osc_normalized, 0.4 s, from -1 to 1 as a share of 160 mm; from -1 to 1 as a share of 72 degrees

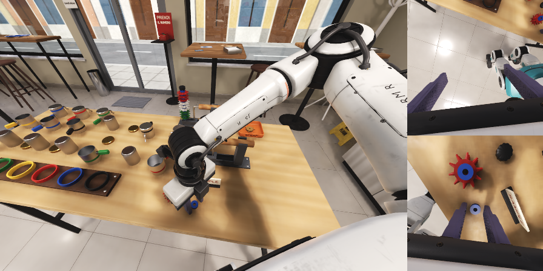R 320 -54 865, 0 0 -100, 47 -88 0, 38. L 255 360 1240, 0 0 -100, 0 -100 0, 128. Base. Head -19 42. Camera 149 -27 1310, 70 -24 -67, -32 -95 0

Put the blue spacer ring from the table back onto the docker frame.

[-0.002, 0.001, -0.003, 0.000, 0.000, 0.000, 0.74, 0.000, 0.000, 0.000, 0.000, 0.000, 0.000, -1.00, 0.000, 0.000, 0.000, 0.000, 0.000]
